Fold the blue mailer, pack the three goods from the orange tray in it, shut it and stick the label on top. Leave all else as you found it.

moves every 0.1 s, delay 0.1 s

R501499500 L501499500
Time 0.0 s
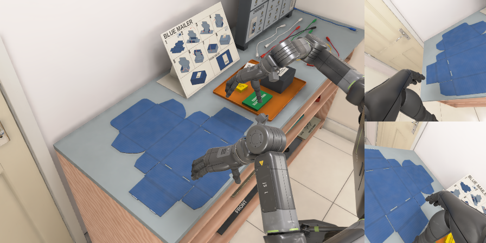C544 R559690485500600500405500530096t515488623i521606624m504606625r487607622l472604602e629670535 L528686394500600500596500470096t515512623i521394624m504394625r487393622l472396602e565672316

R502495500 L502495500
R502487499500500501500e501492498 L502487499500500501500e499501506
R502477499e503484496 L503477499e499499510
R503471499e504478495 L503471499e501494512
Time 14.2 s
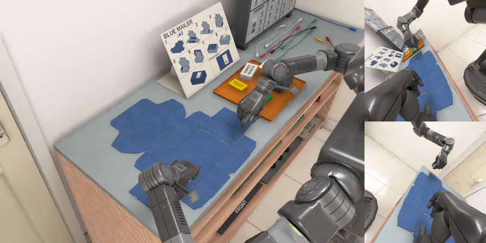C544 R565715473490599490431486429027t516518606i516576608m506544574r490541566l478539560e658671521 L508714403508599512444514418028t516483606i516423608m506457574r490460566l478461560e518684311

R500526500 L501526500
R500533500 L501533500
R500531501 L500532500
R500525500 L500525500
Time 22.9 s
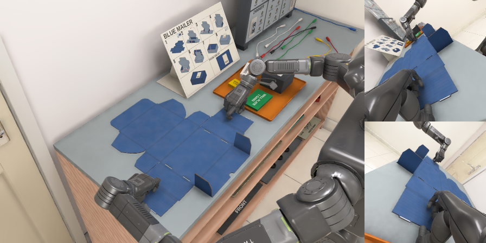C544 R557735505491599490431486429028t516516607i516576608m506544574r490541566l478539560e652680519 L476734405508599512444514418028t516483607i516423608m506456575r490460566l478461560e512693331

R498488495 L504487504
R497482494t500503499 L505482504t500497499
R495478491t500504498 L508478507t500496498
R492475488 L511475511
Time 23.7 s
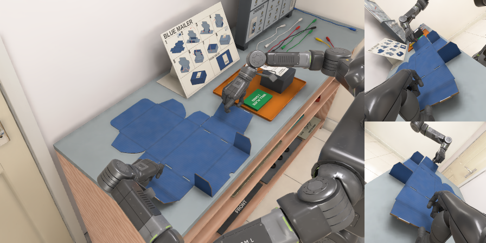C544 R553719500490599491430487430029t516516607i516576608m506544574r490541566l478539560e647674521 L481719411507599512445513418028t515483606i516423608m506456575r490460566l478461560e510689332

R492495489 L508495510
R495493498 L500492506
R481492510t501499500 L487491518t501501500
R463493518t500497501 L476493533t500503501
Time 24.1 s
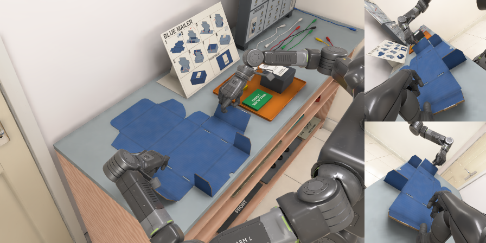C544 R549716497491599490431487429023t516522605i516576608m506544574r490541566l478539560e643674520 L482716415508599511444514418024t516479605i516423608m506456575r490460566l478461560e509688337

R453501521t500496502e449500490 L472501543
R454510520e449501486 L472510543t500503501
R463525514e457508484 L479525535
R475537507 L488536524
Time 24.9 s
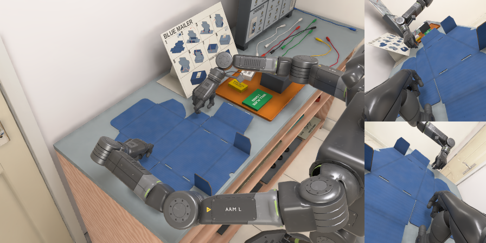C544 R525728506490599490431486429027t516518607i516576608m506544574r490541566l478539560e619678512 L468728437508599512444514418028t516483606i516423608m506456575r490460566l478461560e507686365

hold
hold
R500510500 L501509500
R501519500 L501519500
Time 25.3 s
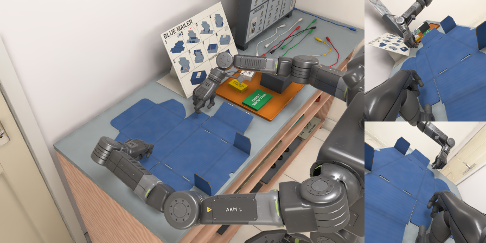C544 R525728507490599490431486429027t516518607i516576608m506544574r490541566l478539560e619678512 L468728437508599511444514418028t516483606i516423608m506456575r490460566l478461560e507685365

R501520500 L501520500
R500511499 L501511501
R499504497 L504504503
R497502493 L506501505
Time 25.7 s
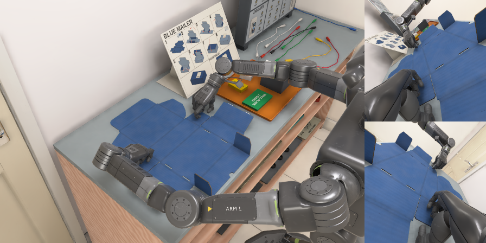C544 R525735507490599490431486429027t516518607i516576608m506544574r490541566l478539560e617682511 L468735437508599512444514418028t516483606i516423608m506456575r490460566l478461560e508688367

R495501492 L507500506
R495500493 L506499506
R497497494 L505496504
R498493495t499500500 L505493504
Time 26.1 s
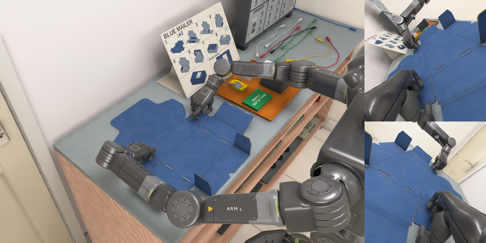C544 R523735505491599490431487429028t517517607i516576608m506544574r490541566l478539560e616682510 L470734439508599511444513418029t516484607i516423608m506456575r490460566l478461560e509688368

R498488494t499501499 L505488504
R497482494 L506482505t499498499
R495478491t500503498e496488502 L508477507t499497499e497492499
R492475487t500504498 L511475511t499496498
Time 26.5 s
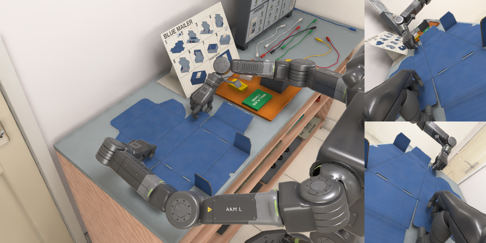C544 R522730504491599490430487429030t516514608i516576608m506544574r490541566l478539560e616679511 L471730440508599511444513418031t516486608i516423608m506456575r490460566l478461560e508687366

R488476482 L514476516t500495498
R484479477t500505498 L518479521t500494497
R480485473t500506498 L522485525
R478494471t500505498 L524494528
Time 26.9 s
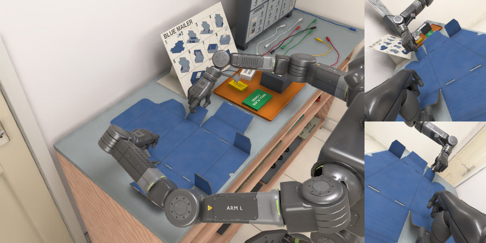C544 R518719499490599491430486430028t516516607i516576608m506544574r490541566l478539560e612674510 L475719445507599512445513418028t516482606i516423608m506456575r490460566l478461560e507684368

R479503472 L522503526t500498499
R481509476 L519509523t500501501
R484513480t501497501 L516512519t500504502
R487516484t501494502 L514515516t500507502
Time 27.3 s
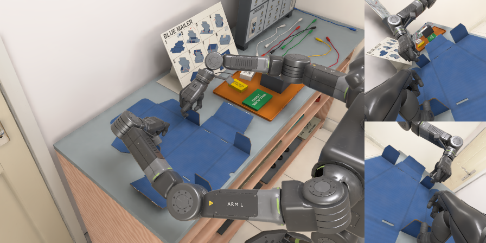C544 R510718488490599490431486429020t515524604i516576608m506544574r490541566l478539560e604674505 L483718455507599511444513418021t516476604i516423608m506456575r490460566l478461560e509686373

R492519488t501495502e492507492 L510517512t500505501
R497522493t501496501 L508522505t500503501
R501524497 L504525500
R502522499t500498500 L502522499
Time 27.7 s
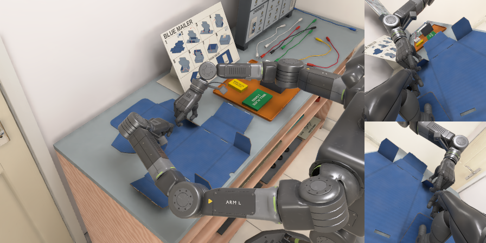C544 R506726485491599490431486429027t517518606i516576608m506544574r490541566l478539560e602677503 L486726460508599511444514418028t516483606i516423608m506456575r490460566l478461560e510689374

R502517501t499500500 L500517499
R501509500 L500509500
R501504500 Lt500499500
L501501499
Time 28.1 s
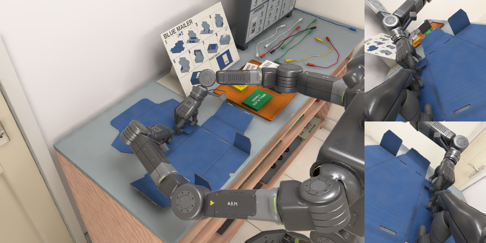C544 R507733484490599490431486429028t516517607i516576608m506544574r490541566l478539560e602681501 L486733459508599511444514418028t516483607i516423608m506456575r490460566l478461560e512692375

hold
R501498500 L501498500
R501489500 L501488500
R501477500 L501476500e494489498
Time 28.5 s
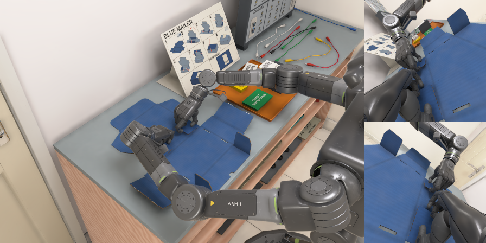C544 R507733485491599490431486429028t516517606i516576608m506544574r490541566l478539560e602680501 L486733459508599511444514418027t516482607i516423608m506456575r490460566l478461560e512691375

R502466501 L500466498
R505463503 L498463495
R508461507e506480510 L495461491
R511463510e508480511 L492463489
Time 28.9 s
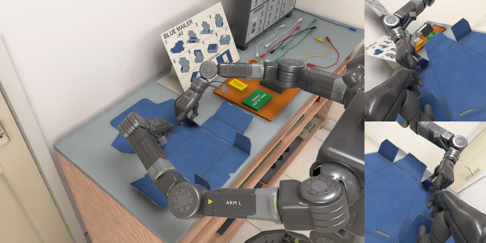C544 R508720486490599490431486429028t516517607i516576608m506544574r490541566l478539560e604673505 L485720458508599512444514418028t516482607i516423608m506456575r490460566l478461560e509686372

R508475508 L494475492
hold
R501499500 L501499499
hold
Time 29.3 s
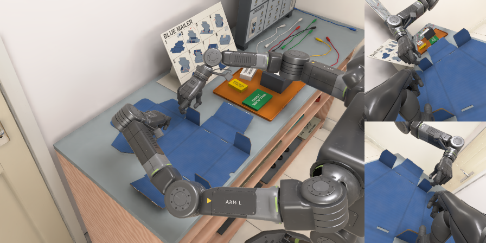C544 R510712488490599490431486429028t516517607i516576608m506544574r490541566l478539560e606670507 L483711455508599512444514418028t516482607i516423608m506456575r490460566l478461560e507683372

hold
hold
hold
R502499499 L502499499
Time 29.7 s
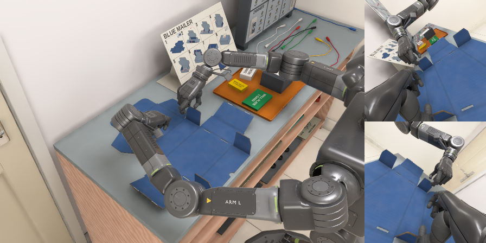C544 R510712488490599490431486429028t516517607i516576608m506544574r490541566l478539560e606670507 L483711455508599512444514418028t516482607i516423608m506456575r490460566l478461560e507683372

hold
L502499499
R502499500
hold
hold
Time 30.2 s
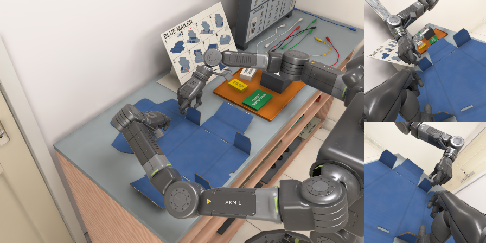C544 R510712488490599490431486429028t516517607i516576608m506544574r490541566l478539560e606670507 L483712455508599512444514418028t516482607i516423608m506456575r490460566l478461560e507683371

R519499489502500499500t501505500i501494500 L517494492497499502500t499506505i499495505
R536499478503499497500t501511500i501489500 L533491484495497504500t499510512i499489514
R547499473504498497500t501511500i501489500 L544493481494496505500t499513515i499488516
R546499473503498497500t501508500i501495500e531494516 L544500485494496504500t498516512i500486511
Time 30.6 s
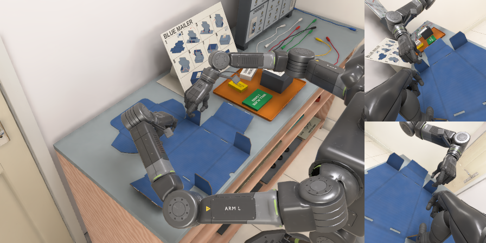C544 R522712482493600494431491428014t517526607i517567608m506544574r490541566l478539560e616670513 L494710450503600506447507416043t515492619i515412621m506456575r490460566l478461560e507686362

R544500473503498496500t500501500e528492513 L539513493494497503500t502516505i500486503
R544500473503498496500t500498499i501494498m500500499r500500498l501500499e526492511 L535525499495497502500t501514500i500489499
R543501474503498496500t500496500i500498500m500500501r500499500l501500500e524495509 L532532502496498502500i501492498
R542501475503498497500t501503500m500500501e523495508 L530533503496498502500t499505499
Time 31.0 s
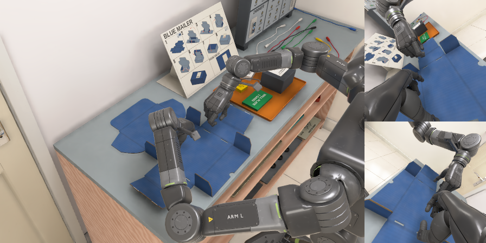C544 R540712471498600498433497426011t517526606i518562607m506543574r490540565l479539559e628667518 L508719449499600499450498413069t516510623i515396624m506456575r490460566l478461560e509692358

R540502476t501506498i501496498m500500499r500500499l500500499e522497506 L520531502i500498500
R538504478t500501500i500501500m500501500r500501500l500500501e522499505 L509528500
R533507481t500501500m500501500 L501522499
R528512484m500500501r500500501l500500501 L500517500
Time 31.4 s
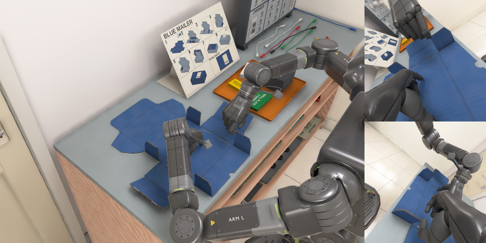C544 R555714462499600500434500425009t518530606i518563607m506544574r490541566l479539560e637666521 L513730449498600496451496413072t515513623i515394624m506456575r490460566l478461560e511697357

R519517488 L500511500
R511519493 L500511499
R504514498 L500511499
hold
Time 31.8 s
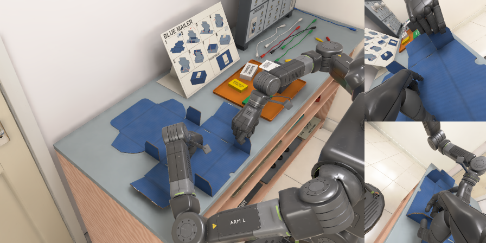C544 R561721459500600500434500425008t518531606i518564608m506544575r490540566l479539560e640670521 L513731449499600500451499413073t515513623i515394623m506456575r490460566l478461560e512698356

hold
Li501501500
hold
Lt501499500
